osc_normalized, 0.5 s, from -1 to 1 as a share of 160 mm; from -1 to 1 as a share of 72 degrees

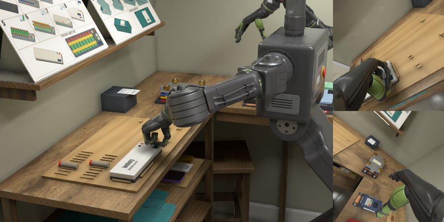R 264 -381 267, 0 0 -100, 100 0 0, 96, tips 15 -12 123, 21 106 124, 4 106 125, -13 107 122, -28 104 102. L 395 245 31, 2 -1 -100, -100 -9 -2, 0, tips 17 -40 104, 22 -49 105, 6 -44 64, -10 -42 58, -21 -41 52. Base. Camera -307 1585 721, 41 -84 -35, -90 -43 -3

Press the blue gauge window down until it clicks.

[0.008, 0.003, -0.001, 0.000, 0.000, 0.000, -1.00, 0.000, 0.000, 0.000, 0.000, 0.000, 0.000, 0.000, 0.000, 0.000, 0.000, 0.000, 0.000, 0.000, 0.000, 0.000, 0.009, 0.004, 0.132, 0.000, 0.000, 0.000, 1.00, 0.000, 0.000, 0.000, 0.000, 0.000, 0.000, 0.000, 0.000, 0.000, 0.000, 0.000, 0.000, -0.002, -0.010, -0.011, 0.000, 0.000, 0.000]
